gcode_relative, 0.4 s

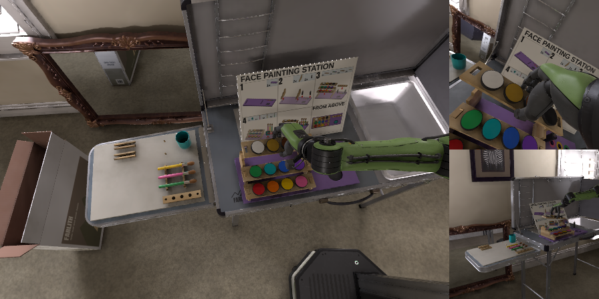R 433 -536 961, 19 -10 -98, 21 -97 14, 47, tips 15 15 124, 23 77 125, 6 78 125, -10 44 56. Base. Camera 590 -188 1691, 3 -41 -91, -100 -2 -2

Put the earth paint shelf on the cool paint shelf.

G91 G1 X3.6 Y-5.9 Z-33.5 A2.6 B8.9 C-0.9 S32.9
